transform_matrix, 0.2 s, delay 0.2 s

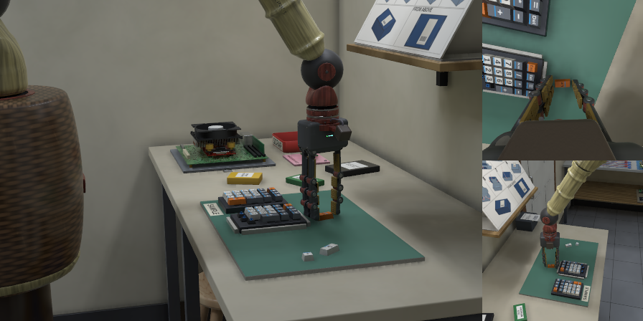R 672 -86 35, 0 0 -100, 98 18 1, 43. Base. Camera 131 -1502 483, 25 94 -23, 96 -26 -3
matrix: -0.181 0.983 0.005 0.672 0.983 0.181 0.002 -0.086 0.001 0.005 -1.000 0.035; gripper: 0.043
base: 0.000 0.000 0.000

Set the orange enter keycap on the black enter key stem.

matrix: -0.181 0.983 0.004 0.672 0.983 0.181 0.002 -0.086 0.001 0.004 -1.000 0.033; gripper: 0.032
